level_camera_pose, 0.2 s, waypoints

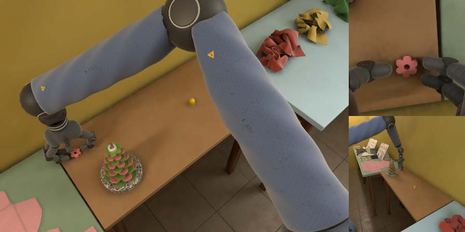R -352 881 467, -1 100 0, -90 -1 -43, 45, tips 0 -34 159, 15 33 160, -15 33 160. Base. Camera 893, 0 82 58, 100 0 0
R412720367499600500410499457045t500500500i500500500m500500500 B500500500

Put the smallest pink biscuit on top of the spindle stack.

R412722367499600500410499456030t500510500i500488500m500488500
